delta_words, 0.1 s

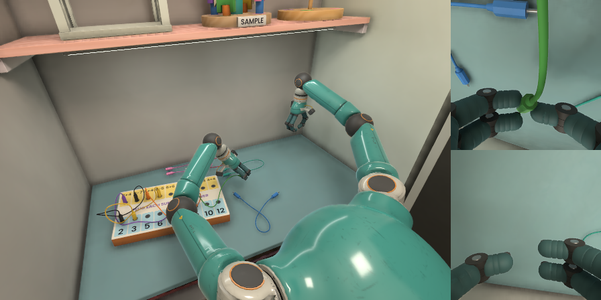R 323 543 1020, 0 100 -1, -82 -1 -57, 22, tips 0 -20 129, 12 19 131, -12 19 131. L 56 650 813, 53 83 16, -58 21 79, 6, tips 0 13 129, 12 -11 131, -12 -10 130. Base. Camera 716, -2 54 84, 100 4 0

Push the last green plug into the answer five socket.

R right 0 close 1t500501499i500500500m500500500 L left 30 up 47 near 13 tipaway 5 cw 2 tipleft 10 close 6t500496498i500507496m500501500
